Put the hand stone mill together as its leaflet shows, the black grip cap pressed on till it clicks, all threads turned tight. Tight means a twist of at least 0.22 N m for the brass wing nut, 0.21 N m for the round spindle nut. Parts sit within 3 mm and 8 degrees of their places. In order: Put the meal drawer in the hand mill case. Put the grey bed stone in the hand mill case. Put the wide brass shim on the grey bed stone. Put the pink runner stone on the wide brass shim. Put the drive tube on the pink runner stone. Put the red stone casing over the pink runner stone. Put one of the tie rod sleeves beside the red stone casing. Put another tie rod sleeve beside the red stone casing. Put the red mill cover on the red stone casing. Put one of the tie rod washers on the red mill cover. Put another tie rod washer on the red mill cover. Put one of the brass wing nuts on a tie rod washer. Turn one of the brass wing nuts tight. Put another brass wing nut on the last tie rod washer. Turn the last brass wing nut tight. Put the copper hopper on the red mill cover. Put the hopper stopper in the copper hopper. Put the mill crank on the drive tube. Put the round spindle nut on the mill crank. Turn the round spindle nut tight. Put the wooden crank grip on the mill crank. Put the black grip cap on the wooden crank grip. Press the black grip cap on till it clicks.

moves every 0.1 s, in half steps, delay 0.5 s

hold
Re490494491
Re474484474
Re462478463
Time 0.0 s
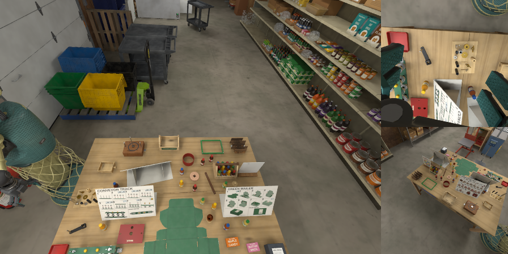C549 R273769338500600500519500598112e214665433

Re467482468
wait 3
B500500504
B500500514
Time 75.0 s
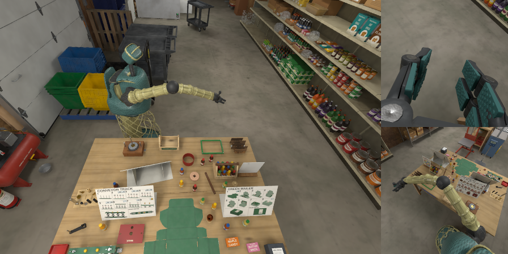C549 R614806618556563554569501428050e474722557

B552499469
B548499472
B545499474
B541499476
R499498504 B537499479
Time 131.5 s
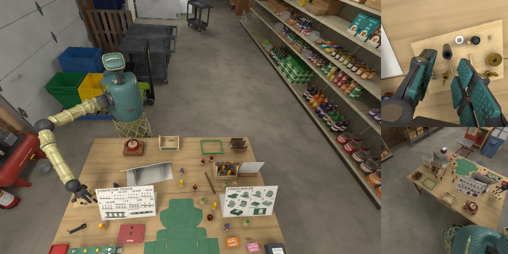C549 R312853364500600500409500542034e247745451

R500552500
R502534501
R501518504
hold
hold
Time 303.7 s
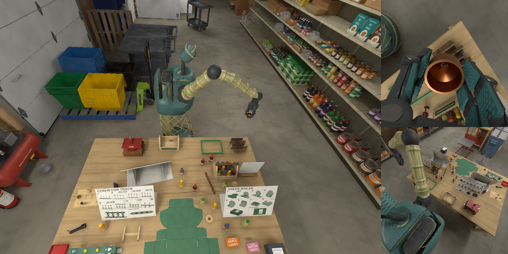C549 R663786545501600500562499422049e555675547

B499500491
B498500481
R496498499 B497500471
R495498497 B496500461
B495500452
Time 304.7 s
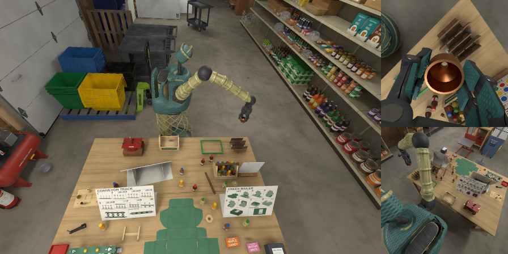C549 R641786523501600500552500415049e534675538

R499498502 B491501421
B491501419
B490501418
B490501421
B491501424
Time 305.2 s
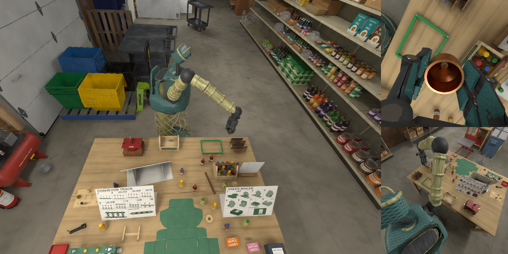C549 R602786489501600500531500405049e505675529

B492501427
B492501431
B492501437
B493501445
R503498503 B495501452
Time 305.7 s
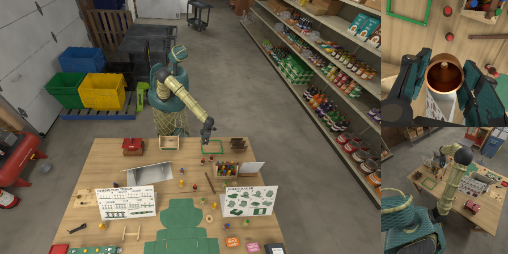C549 R536786457501600500498500400049e453675527

B496501460
B497501470
R504500501 B498501480
B499501489
R506498502
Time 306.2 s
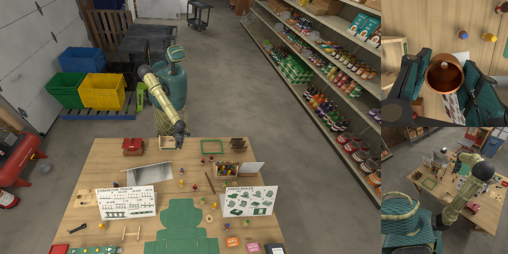C549 R490786450501600499478500403049e426675534

hold
R502498501
hold
hold
hold
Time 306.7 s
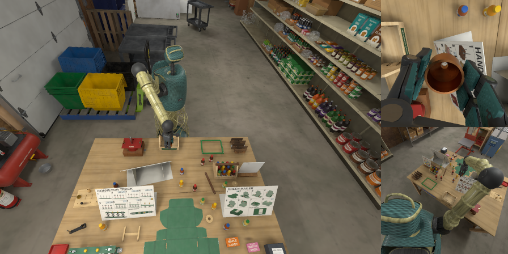C549 R472786449500600499469500405049e413675540

R499500504500498500500 B500500500
R484504512500492500500
R463510523500484500500
R438520537500474500500e431500517
R419526549500464500500e407504523
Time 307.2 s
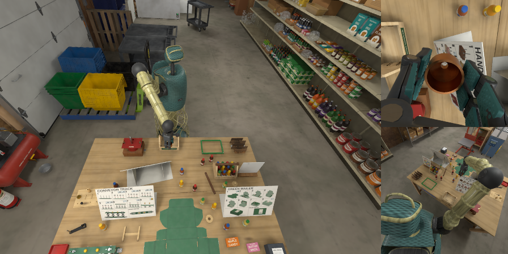C549 R472786449500600499469500405049e413675539

R407530556500460500500e395508528
R407530556502458501500e397512531
R423526550502464501500e416512527
R437524541501470502500e478486536
R443520537501474502500e553452549
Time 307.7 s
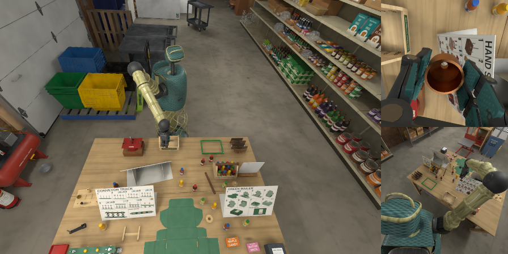C549 R460791456500600499488499401049e399675543

R437520543501470502500e594436558
R424522552499464502500e597442557
R410526557499460502500e580456548
R402530557500458500500e559470536
R401536554502456501500e542480528
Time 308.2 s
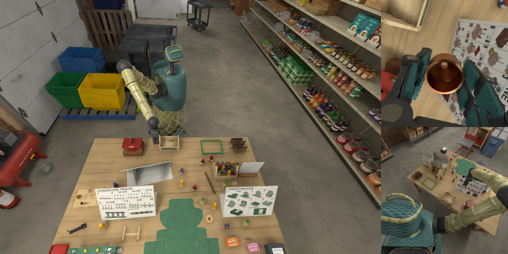C549 R439799468501600500521500402049e387672553

R405534555501456502500e530488518
R410532557499458502500e518492511
R415532554499460502500e507496504
R433534542501468502500e504502491
R458536524501480502500e509508480
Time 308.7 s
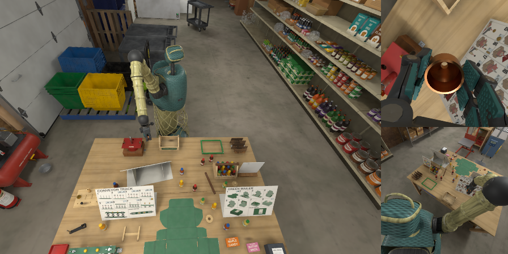C549 R415807483501600500555499416049e404662565

R483526510e511508480
R497510505e509504490
R501498502500498500500e505500497
hold
hold
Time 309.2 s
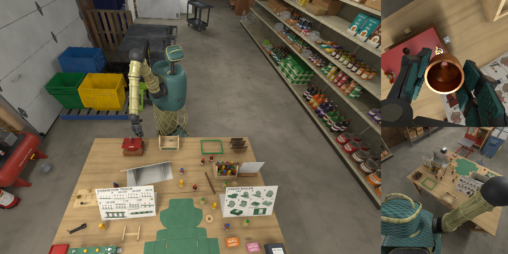C549 R395816494501600500578499437049e406662565

R500500500
hold
R501492502
R499472502e529488516
R497446503500498500500e556480531
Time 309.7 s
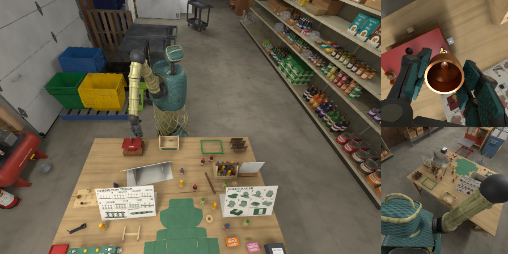C549 R394818495500600500579500438049e407662564

R490422506500492500500e568474547
R479414511500486500500e565476552
R462434519500478500500e534484544
R449466522500470500500e507492527
R440506523499464502500e485500500
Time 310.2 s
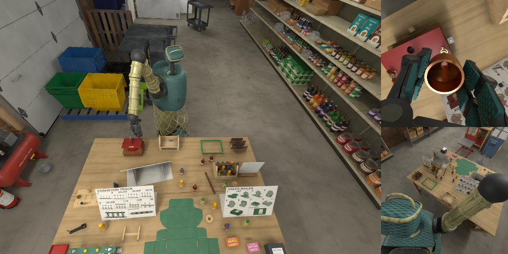C549 R394812495501600500579500439049e413660567

R440540523499464502500e476510475
R451578522499470502500e484524436
R464606517499478502500e495538401
R477620510499486502500e480546395
R486614505499492502500e455548412
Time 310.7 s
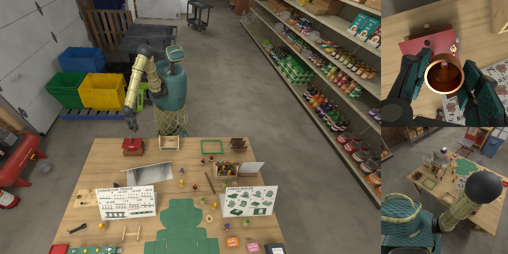C549 R385798499501600499589499455049e420656577

R492588506e455540436
R498556506
R505524503
hold
hold
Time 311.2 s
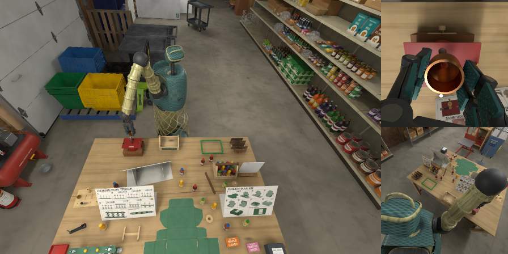C549 R374823503500600499597499476049e414663559

hold
hold
R500500500
hold
R502500501
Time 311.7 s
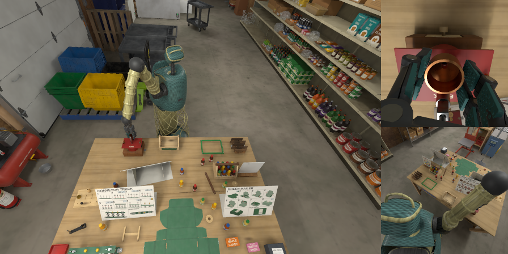C549 R374834504500600499597500477049e407669549

hold
R500500500
hold
hold
R501500502
R502504501
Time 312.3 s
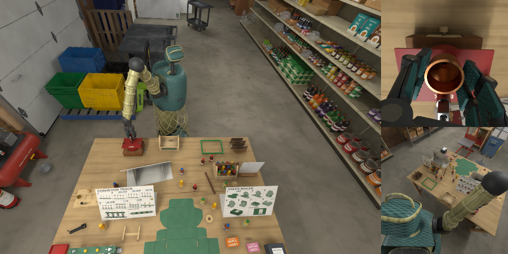C549 R374834504500600499597500477049e407670549

R500506500
R500508500
R500506500
R500506500
R502506501
R502506501
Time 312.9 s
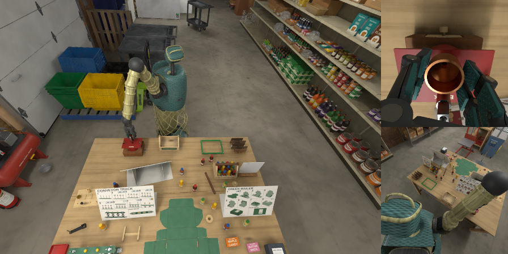C549 R374835504500600499597500477049e406670548

R499506502
R499506502
R501504502
hold
hold
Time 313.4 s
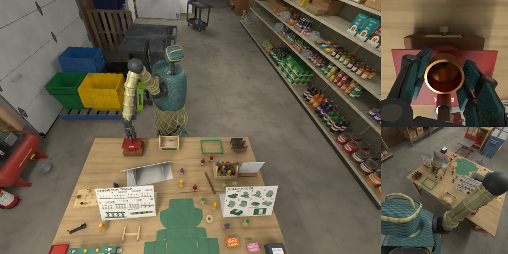C549 R374837503500600499597500477049e405671547

hold
R501506502
R501512502502500501514
R500508500
hold
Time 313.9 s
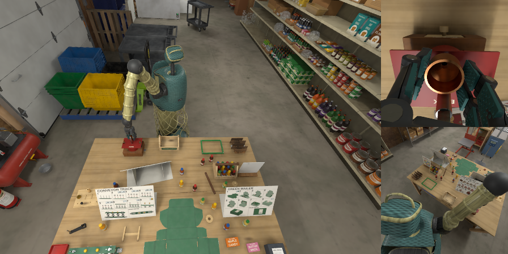C549 R373838503500600498597500477049e404672546

hold
R501498502
hold
hold
R500482500
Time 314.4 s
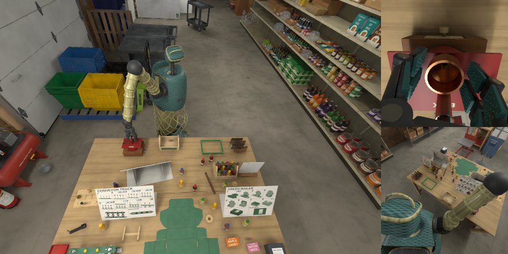C549 R373840503500600499597500477063e404673544

R502462501
R505450505
R509448515
R521450539
R535458563
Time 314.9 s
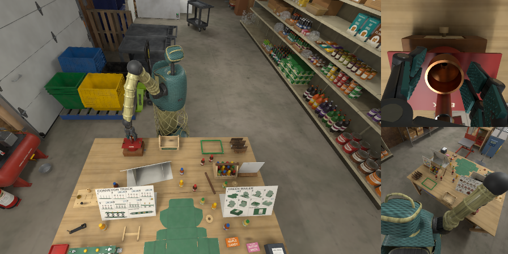C549 R373839503500600499597500477063e405672545

R546470583
R548482585
R535498563
R521508537
R509510515
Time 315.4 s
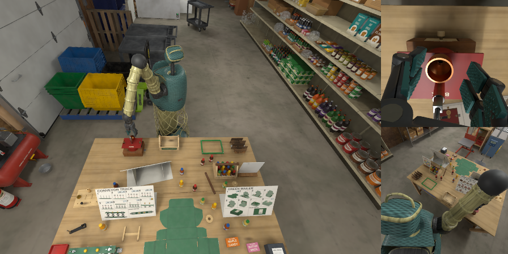C549 R378826511500600499597500477063e413663559

R503504505501500498500
hold
hold
hold
R501500498 B508500500
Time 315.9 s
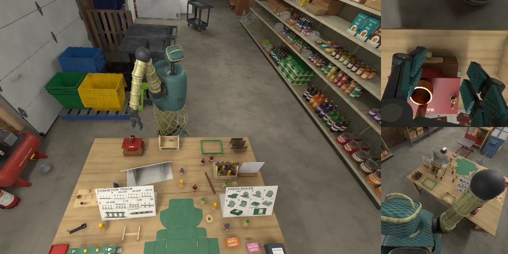C549 R385825525500600499597500477063e417659568

B521500500
B535500499
B547500499
B554500499
B558500499
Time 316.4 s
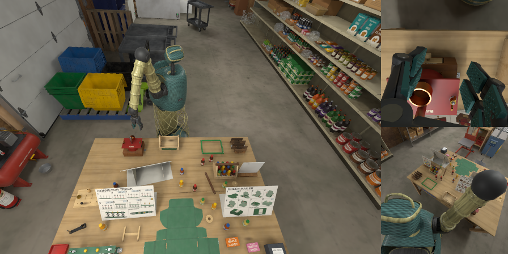C549 R386825525501600499597499477063e417659567

B557500499
B552500500
B544500500
B531500500
B516500500
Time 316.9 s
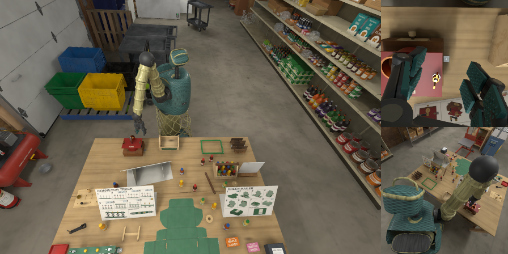C549 R401825504500600499597499477063e431659547

B506500505
B502500518
B503500533
R507500496 B505500546
B506500557
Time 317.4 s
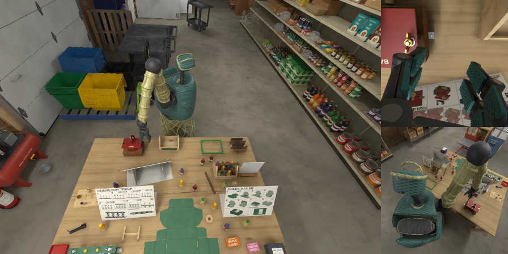C549 R412825487500600499597500477063e443659531

R504500501 B507500566
B508501571
B508501572
B508501570
B507501564
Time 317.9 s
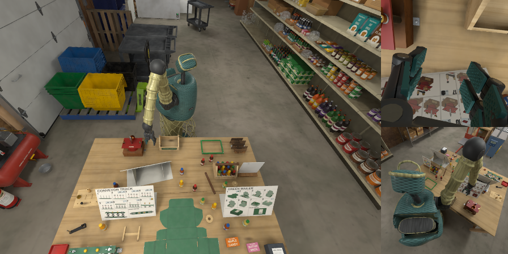C549 R432825477501600499599499490063e457659524

B507500556
B506500544
B504500531
B502500516
R493498502
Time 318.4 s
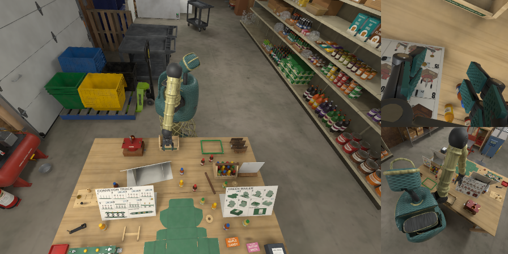C549 R475825464500600499599500516063e487659516

hold
hold
hold
R520500493500494500467
R544500483500488500500
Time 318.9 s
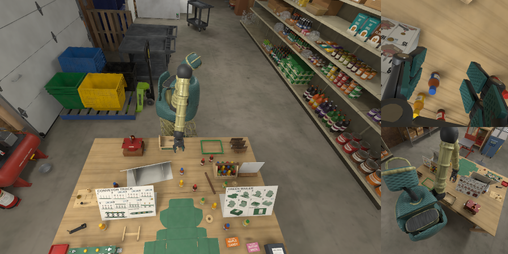C549 R491825463500600499597500525063e498659515

R572500469500480500500
R596500459500472500500
R607500454500468500500
R612500453500468500500
R614500454499468498500
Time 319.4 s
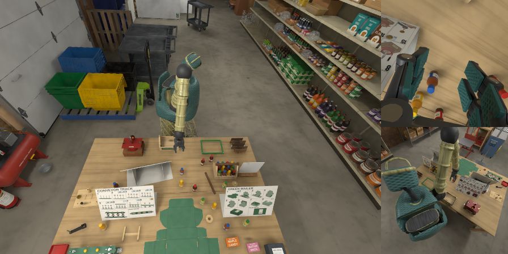C549 R495825461501600499596499529034e500660514

R614500452499466498500
R612500451501466498500
R616500452501466498500e550526476
R616500452501468498500e550528476
R614500452498468499500e543530472
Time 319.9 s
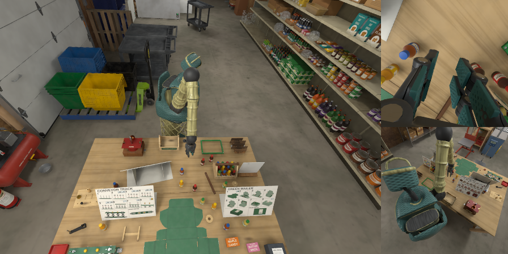C549 R523825449500600500584500555030e514664510

R612500453499468498500e537532468
R612500453499466498500
R612500451501466498500
R614502452501468498500
R615502450499468498500
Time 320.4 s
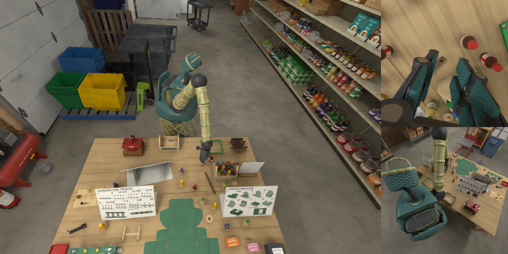C549 R551825437500600500565500576030e526670505

R612504451499468498500
R612510451499466498500
R610520453498468499500
R608534452500468500500e554576459
R605548455501470498500e555584457
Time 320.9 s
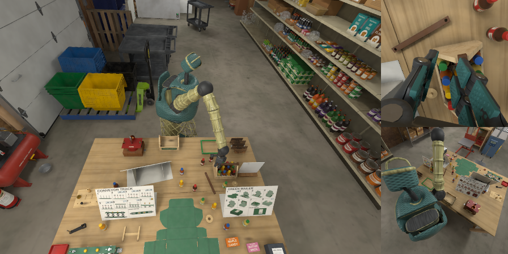C549 R585826423500600500537500593030e539683495

R593568461499472498500
R580586465499476498500
R558600476499482498500
R538606483499488498500
R520584493
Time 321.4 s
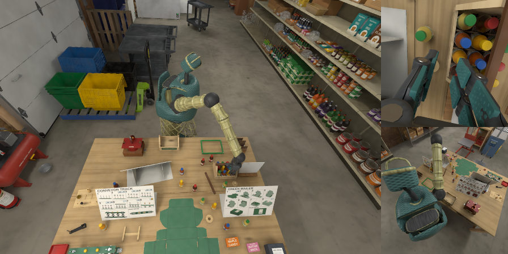C549 R611831412499600501510499599030e550697486

R507556498
R501526502
hold
hold
hold
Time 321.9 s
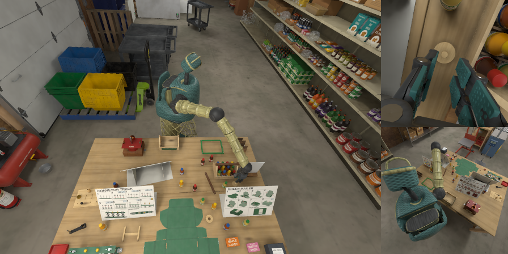C549 R628858405499600501493499600030e564725474

R493520502
R489542503500498500500
R489556503
R494554500
R498540501
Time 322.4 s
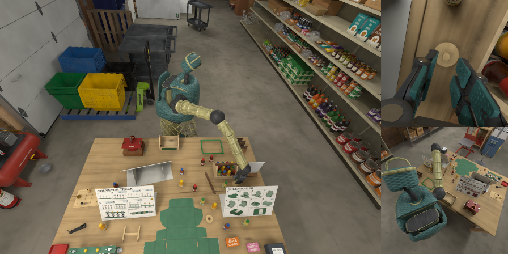C549 R629861405500600500493500600030e565728473

R499524502
R501508502
R499502502
hold
R500500500500500500470
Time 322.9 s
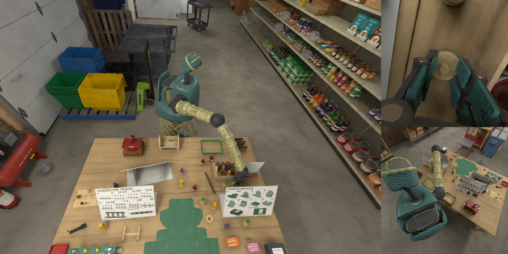C549 R627874405500600500493500600030e566735471

hold
R499498502
hold
R501498502
hold
hold
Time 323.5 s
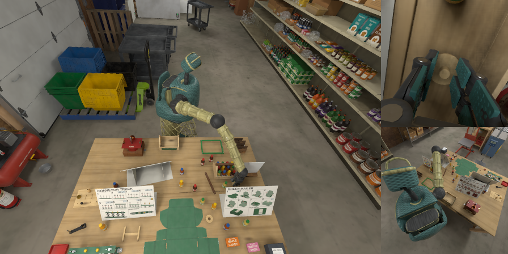C549 R627875405500600500493500600029e567736470

R498498499
hold
R501498502
hold
hold
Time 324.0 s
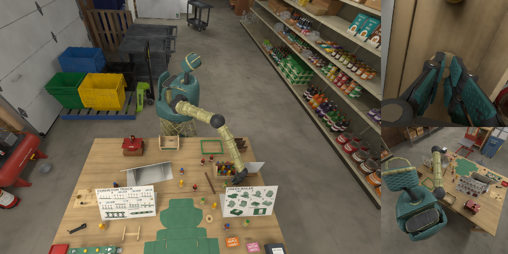C549 R627875405500600500493500600010e567736470

hold
R499498502
hold
hold
R499480502
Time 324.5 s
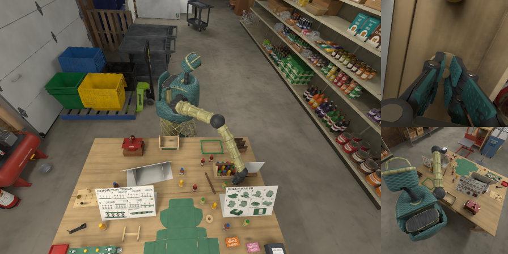C549 R627875405500600500493500600010e567736470

R499456502
R499424504
R496402509
R491382518e478414536
R485374527
R480372536
R472376544
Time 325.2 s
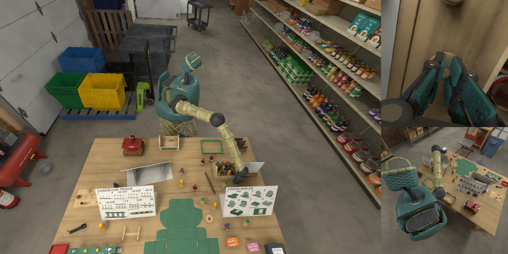C549 R627866406500600500493500600010e565729472

R467382555
R460386564
R456394571
R455400575
R456418571
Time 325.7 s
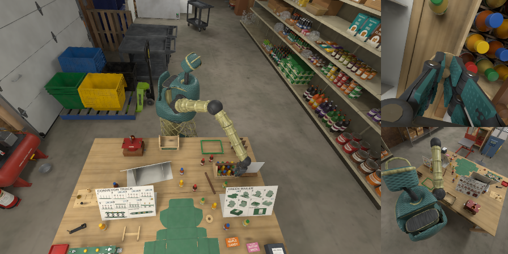C549 R623837412501600500493501600010e558709480

R463438563e461444560
R474470543
R485496525
R493506511
hold
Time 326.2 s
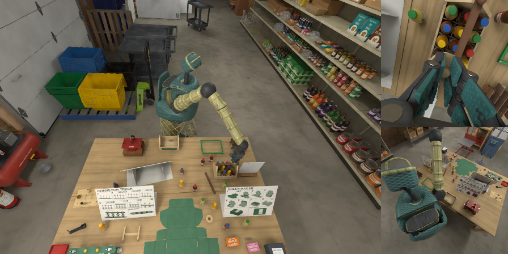C549 R612809430501600499492501600010e543683497

R501500502
R501498504
hold
hold
R499500498
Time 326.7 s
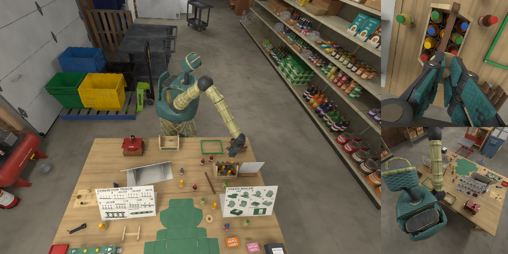C549 R607804438500600500492500600010e537675506

R497500497
R498500499
hold
hold
R498500499 B497500501
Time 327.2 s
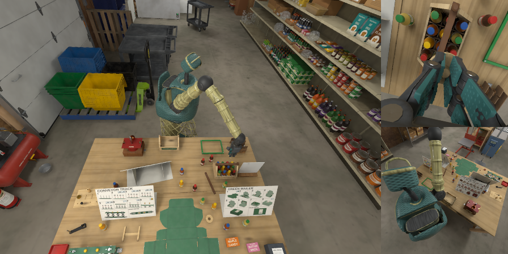C549 R607803438500600500492500600010e537675506

B489500501
B478500500
R495494505 B467500499
B457500500
B449500500
B441500500
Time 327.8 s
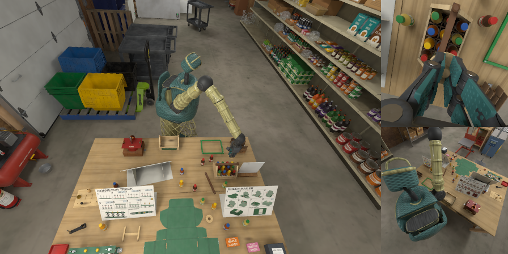C549 R606804438500600500492500600010e537675506

B436500500
B434500500
B434500500
B437500500
B441500500
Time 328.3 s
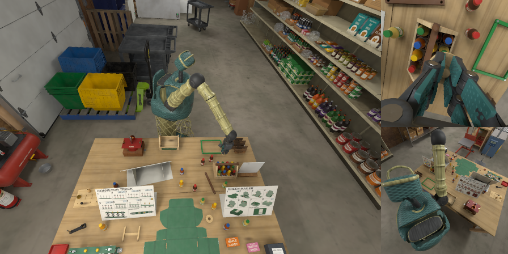C549 R589804447500600500492500600010e520675514

B448500500
B457500500
B467500500
B478500500
hold
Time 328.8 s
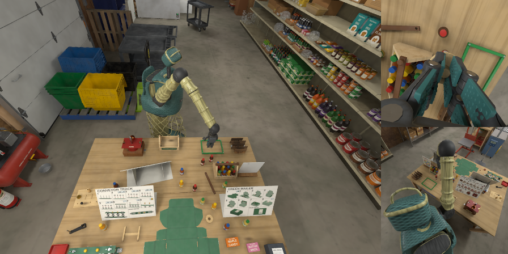C549 R555804464500600500492500600010e483675533

R504502499 B496500501
B496500503
B493500506
B489500509
B486500512
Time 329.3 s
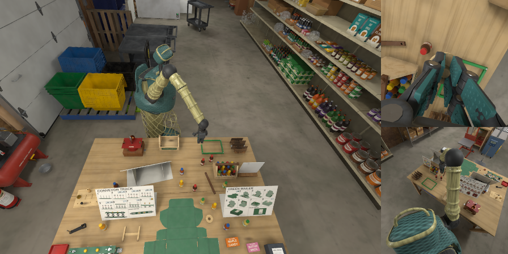C549 R539803472500600500492500600010e470675540

B483500514
B479500516
B475500519
B472499522
R499496504 B468499525
